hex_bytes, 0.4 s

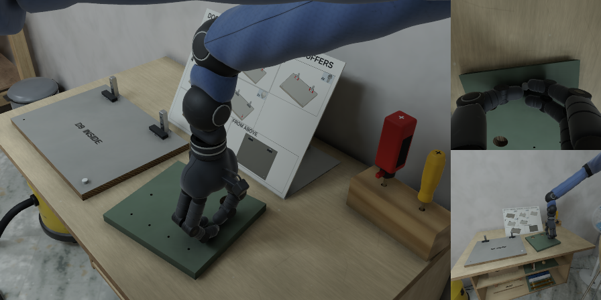R -33 638 631, 0 100 0, -75 0 -66, 4, tips 0 -16 159, 15 12 161, -15 9 159. Base. Camera 662, -1 59 81, 100 1 0

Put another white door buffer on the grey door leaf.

7FC7FC780800800800FFF800800800800800800800800800800800800
